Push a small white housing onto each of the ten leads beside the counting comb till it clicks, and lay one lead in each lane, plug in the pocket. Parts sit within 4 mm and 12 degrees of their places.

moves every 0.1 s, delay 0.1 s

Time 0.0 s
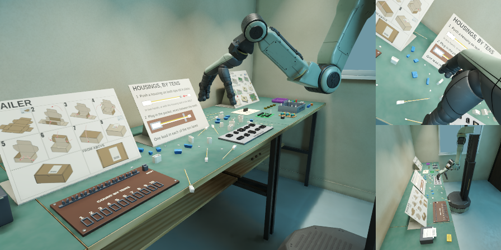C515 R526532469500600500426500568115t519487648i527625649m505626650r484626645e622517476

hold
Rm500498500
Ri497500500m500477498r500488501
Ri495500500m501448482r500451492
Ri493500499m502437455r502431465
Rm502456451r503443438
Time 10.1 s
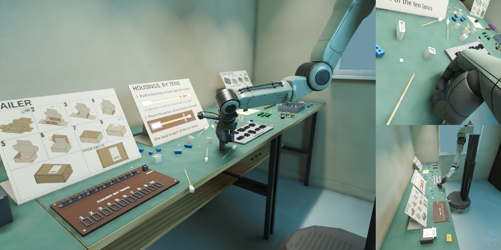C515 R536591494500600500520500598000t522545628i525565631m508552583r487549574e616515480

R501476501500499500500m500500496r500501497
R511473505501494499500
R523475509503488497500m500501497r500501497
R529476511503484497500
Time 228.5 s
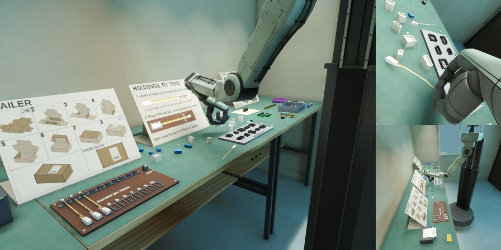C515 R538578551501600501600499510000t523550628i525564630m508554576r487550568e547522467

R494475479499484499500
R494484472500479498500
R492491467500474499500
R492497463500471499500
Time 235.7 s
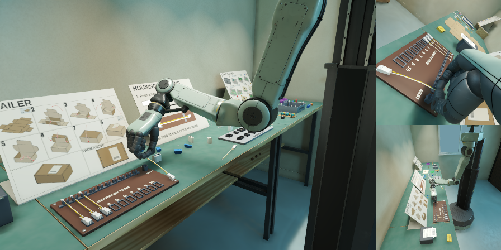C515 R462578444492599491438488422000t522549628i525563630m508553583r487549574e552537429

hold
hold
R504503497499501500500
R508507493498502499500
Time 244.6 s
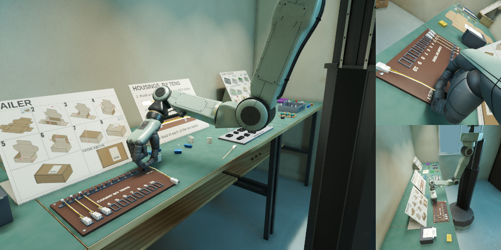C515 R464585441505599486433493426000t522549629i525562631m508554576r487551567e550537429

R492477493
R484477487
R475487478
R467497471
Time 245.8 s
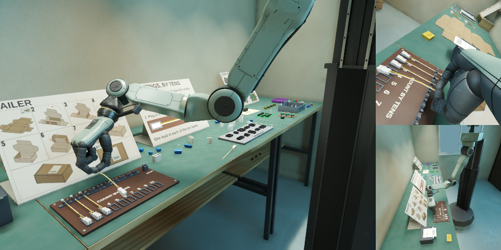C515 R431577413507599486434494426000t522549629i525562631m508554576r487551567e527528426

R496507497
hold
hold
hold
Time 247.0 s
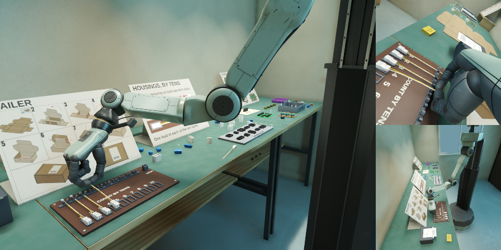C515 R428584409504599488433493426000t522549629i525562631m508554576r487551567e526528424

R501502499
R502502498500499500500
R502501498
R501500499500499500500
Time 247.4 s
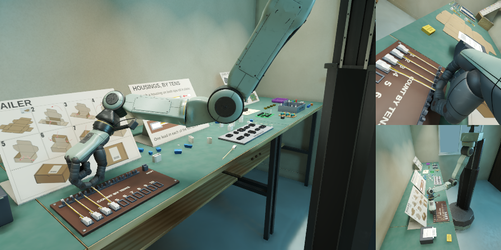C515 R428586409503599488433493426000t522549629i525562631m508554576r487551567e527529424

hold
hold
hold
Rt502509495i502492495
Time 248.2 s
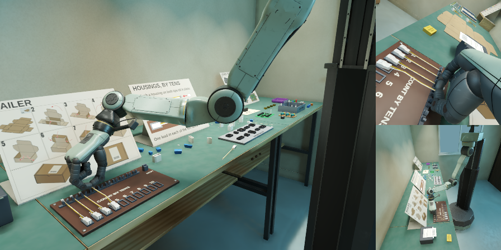C515 R428586409503599488434493425000t522549629i525562631m508554576r487551567e527529424

Ri500502500
Rt500496500i499505500m500499503r500499502
Rt500493500i499508500m500499507r500499506
Rt500495500m500498509r500499506
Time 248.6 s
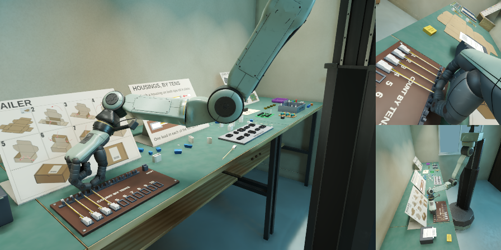C515 R428586409503599488434493425000t522547629i525564631m508554576r487551567e527529424

Rm499500507r500499507
Rm499500506r500499506
Rr500499505
Rr500499503
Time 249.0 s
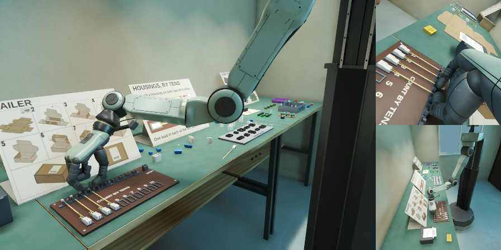C515 R428586409503599488434493425002t522541629i524572631m508552587r487549577e527529424

hold
Rm500500501
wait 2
R500497500
R500493501500501500500
R502487504500504500500
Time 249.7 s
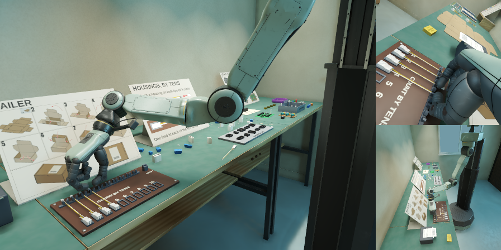C515 R428585409503599488434493425002t522541629i524572631m508552589r487548580e527529424

R506484508500508500500
R513488518501517500500
R519496528501526500500
R522500532501530500500
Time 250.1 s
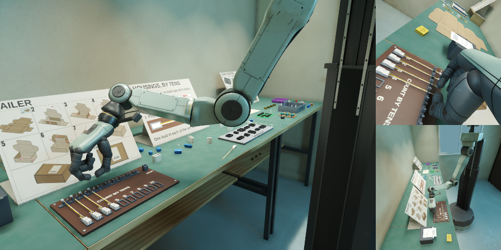C515 R431579413501599489423493436002t522541629i524572631m508552589r487548580e534532424

R522500533501531500500
R521501533501531500500
R521501532502530499500
R521501532502530499500
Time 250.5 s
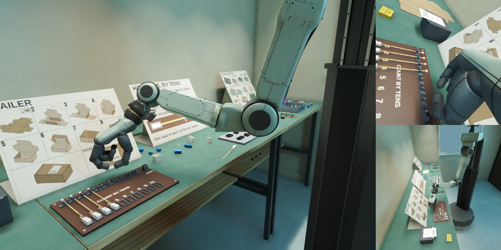C515 R441579427496599490403493477002t522541629i524572631m508552589r487548580e553538421

R521501533502531499500
R521501533502531499500
R521501533502531499500
R521501532501531498500
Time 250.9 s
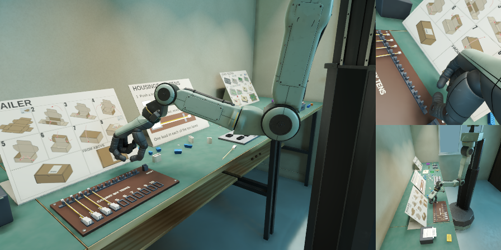C515 R451579442493600494403495524002t522541629i524572631m508552589r487548580e565540417

R520500532501531498500
R520500533502531498500
R520501533502531498500
R520501532501531498500
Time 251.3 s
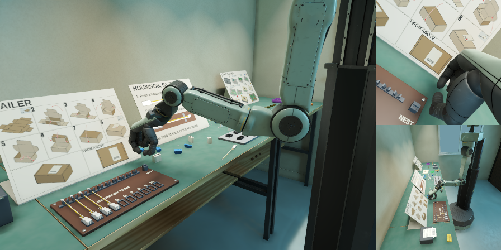C515 R460579456493600497425497566002t522541629i524572631m508552589r487548580e570541415

R520501532501531498500
R520501533501531498500
R520500533501531498500
R521500533500531497500
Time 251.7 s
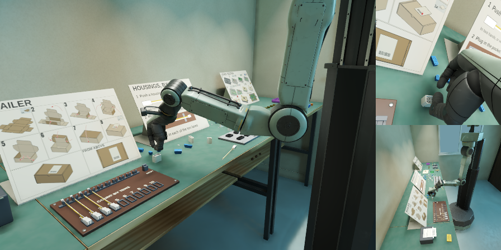C515 R470579470494600500463498593002t522541629i524572631m508552589r487548580e568541416

R520500533500530497500
R520501534500531498500
R520501534500531498500
R520500533499531498500
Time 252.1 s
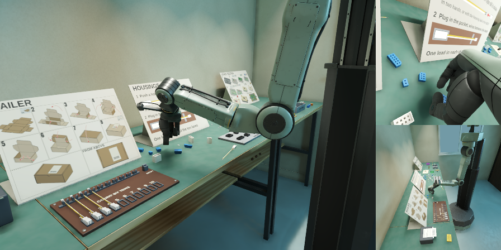C515 R480579485497600501509499600002t522541629i524572631m508552589r487548580e561540420

R520500533499531498500
R520502533499530498500
R518505530499528498500
R513510520500519498500
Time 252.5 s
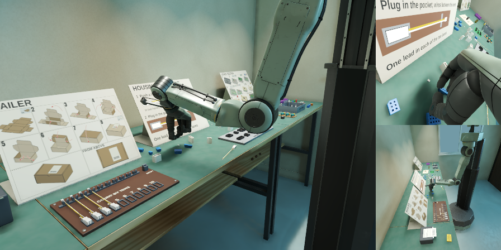C515 R489580499498600500553501585002t522541629i524572631m508552589r487548580e551537428

R506514510500509499500
R502510503
hold
hold
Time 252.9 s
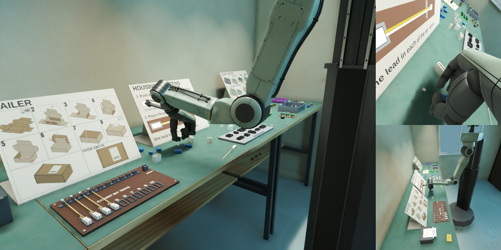C515 R493584505499600500568501573002t522541629i524572631m508552589r487548580e547536432

hold
R494507507
R489514513
R490516511
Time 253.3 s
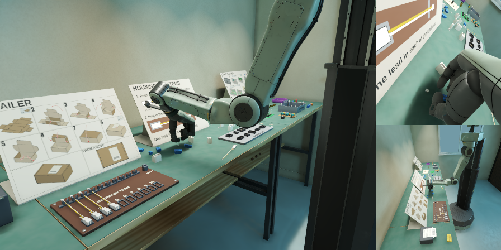C515 R491586507500600500568500574002t522541629i524572631m508552589r487548580e546535433

R495515506
R498508502501500500500
R500502500
hold
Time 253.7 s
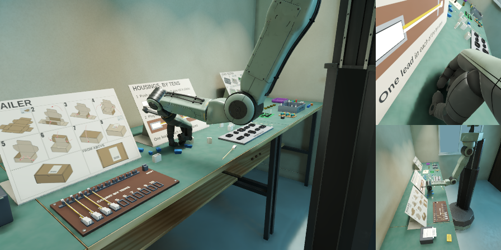C515 R489591509500600500568500574002t522541629i524572631m508552589r487548580e543534435

hold
Rt500502500i500498500
Rt500505500i500494500
hold
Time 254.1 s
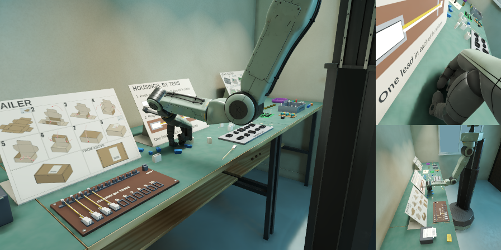C515 R489591509500600500568500574000t522542629i524571631m508552589r487548580e543534435

Rt500504500i500494500
Rt500504500i501495500
Rt500501500i500499500
Rt501501498i501497498m500501499
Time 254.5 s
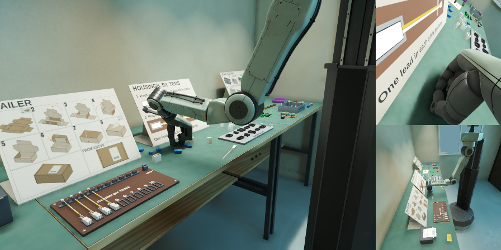C515 R489591509500600501568500574000t522546630i525566632m508552589r487548580e543534435

Rt501504497i501495497m500500497r500500497
Ri501495497m500500496r500500496
Rt501506497i501494497m500500496
R500498500m500500496r500500497
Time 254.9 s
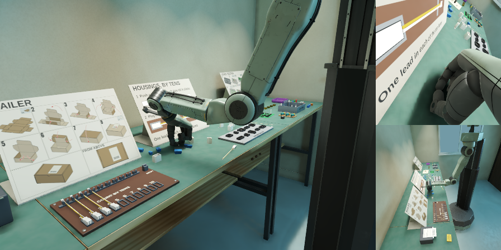C515 R489591509500600500568500574000t522546629i525565631m508552586r487548576e543534435

R500487500i501494496m500500496r500500497
R499476499500499500500m500500496r500500497
R496474494500491500500m500500496r500501497
R494478487499482499500m500500496r500501497
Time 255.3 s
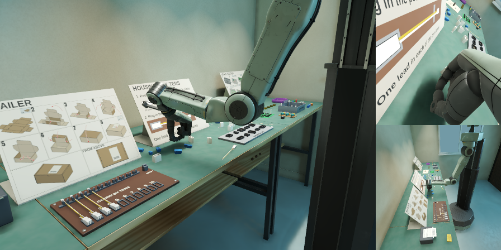C515 R489584509500600501566500575000t522546629i525565631m508552581r487549573e543534435

R493486482500475499500
R492495479500472500500m500501497r500501497
R491499478500471501500
R491500479500470501500
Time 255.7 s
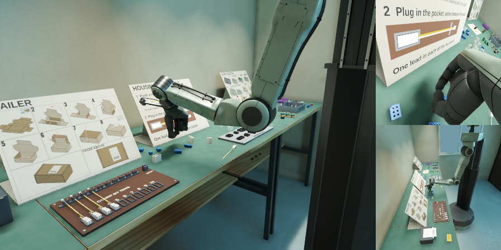C515 R485579500501600500533500595000t522546629i525565631m508553576r487550569e551537428

R491501479500470500500r499502499
R491501479500470500500
R491500478499470501500
R491500478499470501500
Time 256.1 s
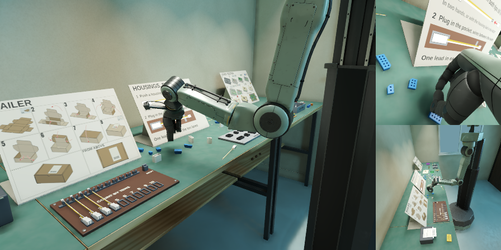C515 R481579491501600500487500599000t522546629i525565631m508553576r486552568e561540421

R491500479500470501500
R491500479500471501500
R491501479499471501500
R491501479499470501500
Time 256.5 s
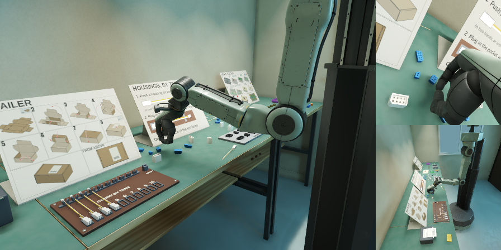C515 R476579482501600501444500583000t522546629i525565631m508553576r486552568e569541417

R491500479499470501500
R491500479499470500500
R491501479499470500500
R490501479499470501500
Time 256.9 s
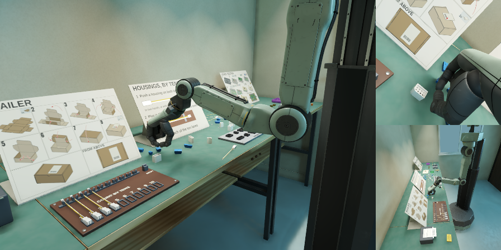C515 R472579472501600501413500549000t522546629i525565631m508553576r486552568e571541416

R490500479499471501500
R491500479499471500500
R491500479499470500500
R491501479498470500500
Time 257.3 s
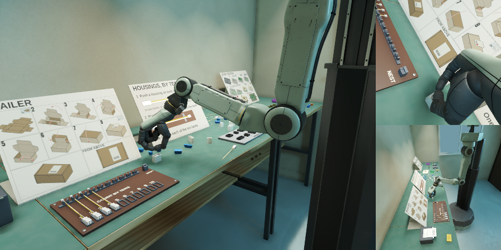C515 R468579463500600501400500506000t522546629i525565631m508553576r486552568e568541418

R490500479498470500500
R490500478499470499500
R491500478499470499500
R491501480498471500500
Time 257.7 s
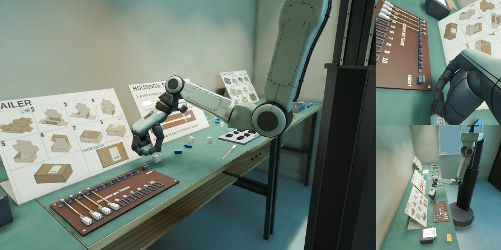C515 R463579453500600501408501461000t522546629i525565631m508553576r486552568e561540423

R492503484498477500500
R495504488499483499500
R498503494499491500500
hold
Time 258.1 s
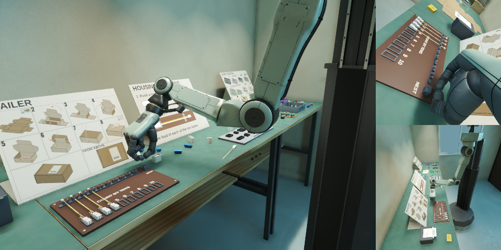C515 R460581447500600500425500434000t522546629i525565631m508553576r486552568e553538427

hold
hold
hold
R503503495500500499500
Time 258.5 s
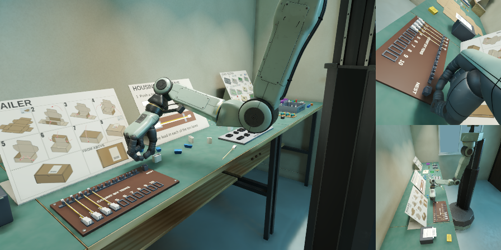C515 R460581447500600500425500433000t522546629i525565631m508553576r486552568e552538428

R507505490
R508505489
R507505491
R504507495
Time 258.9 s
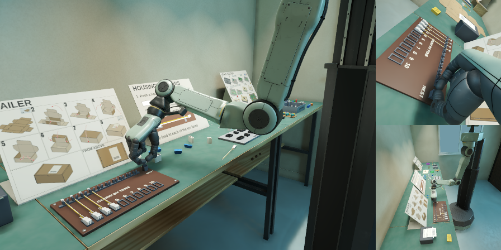C515 R463583443500600500425500433000t522546629i525565631m508553576r486552568e555538426

R501507498
R498505501
hold
R498500501
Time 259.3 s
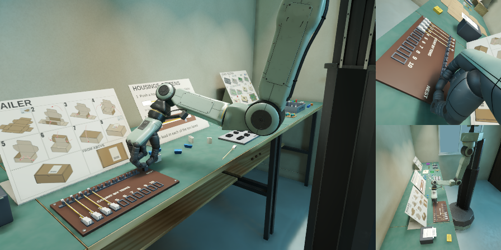C515 R463585442501600500426500433000t522545629i525565631m508553576r486552568e556539425

R499501501
hold
hold
Rt500503499i500497499
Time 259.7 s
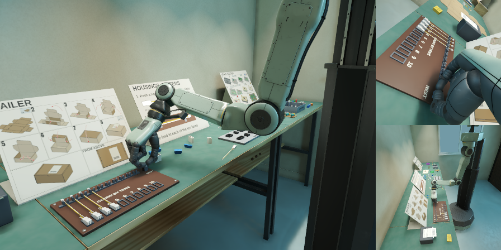C515 R462585443500600500426500433000t522546629i525565631m508553576r486552568e556539425

Rt499500500i500499500
Rt500499500i500501500
hold
Rt500498500i500502500
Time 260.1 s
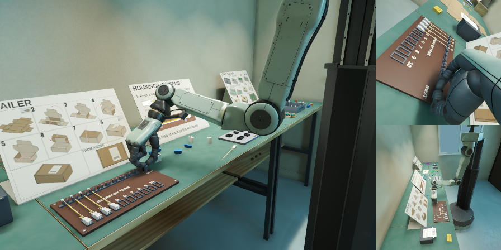C515 R463585443500600500425500433000t522545629i525565631m508553576r486552568e556539425

R500500500t500498500i500502500
Rt500494500i499507500m500500501r500500501
Rt500493500i499508500m500499506r500498505
Rt500494500i499505500m500500507r500499506
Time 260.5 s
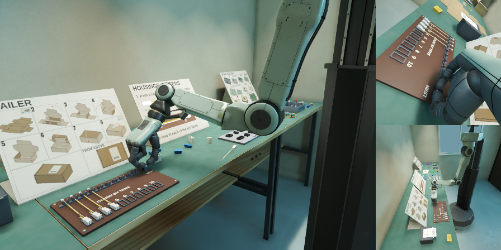C515 R463585443500600500425500433001t522541629i524570630m508553577r486552568e556539425

Rt500498500m500500507r500499506
Rt500501500m500500507r501499506
Rt500502500m500500503r501498505
R500498500m500500503r500498504
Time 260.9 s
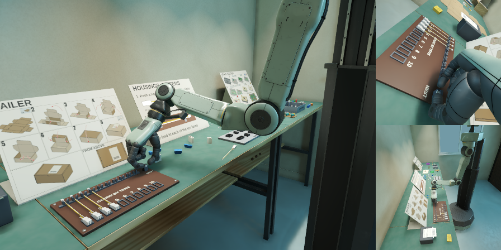C515 R463585443500600500425500433006t522538629i524574631m508553586r486550577e556539425

R500496500m500500502r500499502
R502491502500501500500
R506485505500503500500m500500502
R516486514500507500500
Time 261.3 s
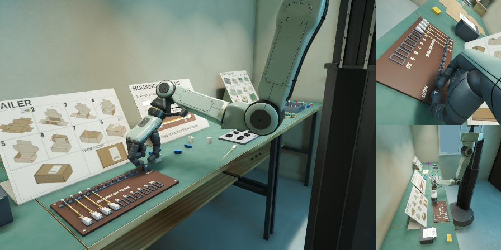C515 R463582443500600500425500434005t522539629i524574631m508552588r487548579e556539425

R529492526500513500500
R539498535500518500500
R544500539500521500500
R546500541501522499500
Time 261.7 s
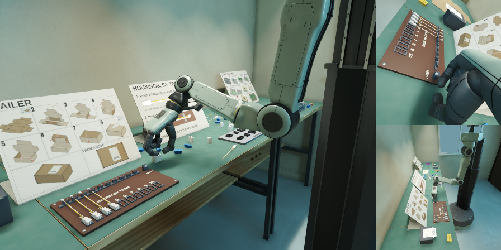C515 R477579455499600499412499453004t522539629i524574631m508552589r487548579e565540422

R545501541501522499500
R545501541501521499500
R546501542501521499500
R546500542501522499500
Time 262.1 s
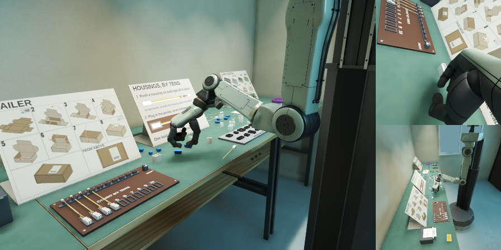C515 R498579473499600500401499484004t522539629i524574631m508552589r487548579e574541414

R546500542501522499500
R546501542501522499500
R545501542501522499500
R545500542501522498500
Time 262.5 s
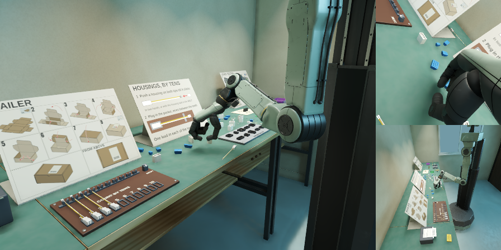C515 R519579491498600500402498518004t522539629i524574631m508552589r487548579e575541410

R546500542500522498500
R546501542500522499500
R546500542501522499500
R546500542501522498500
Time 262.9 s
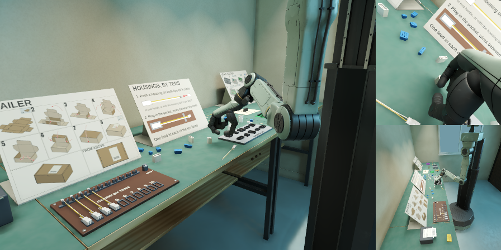C515 R540579509498600500413498549004t522539629i524574631m508552589r487548579e574541414

R546500542501521498500
R546500542501521499500
R546500542501522499500
R545500542501522499500
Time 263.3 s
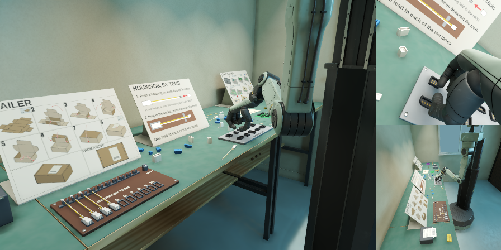C515 R561579526498600500433499575004t522539629i524574631m508552589r487548579e575541422

R545500542501522499500
R546500542501522499500
R546499543501522499500
R546499543501522499500
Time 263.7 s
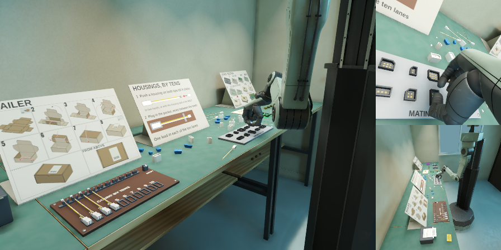C515 R579579542499600501458499591004t522539629i524574631m508552589r487548579e579539434

R546500542501522498500
R546500542501522498500
R545499542501522499500
R545499542501522499500
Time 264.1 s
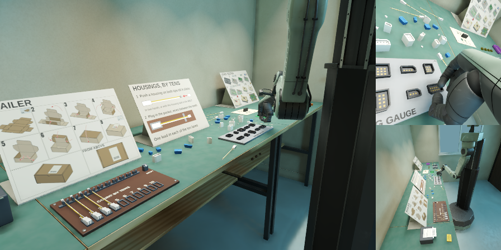C515 R603579562499600501494499600004t522539629i524574631m508552589r487548579e584535448

R546499543501523499500
R543500540502521499500
R537502535502518498500
R527507525501513498500
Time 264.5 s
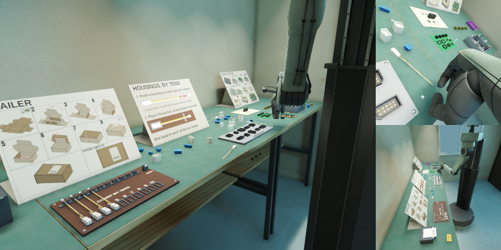C515 R622579579499600501526499597004t522539629i524574631m508552589r487548579e591526464

R515513514501507499500
R505514505501503499500
hold
hold
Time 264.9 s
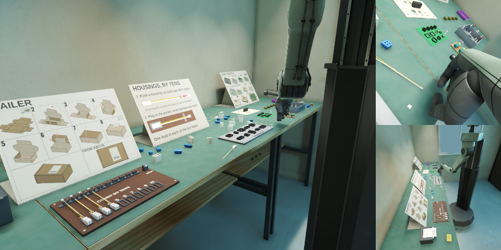C515 R628584584500600501535499593004t522539629i524574631m508552589r487548579e594521472

R500500500
hold
Rt500503500i500497500
Rt500501499i500499499
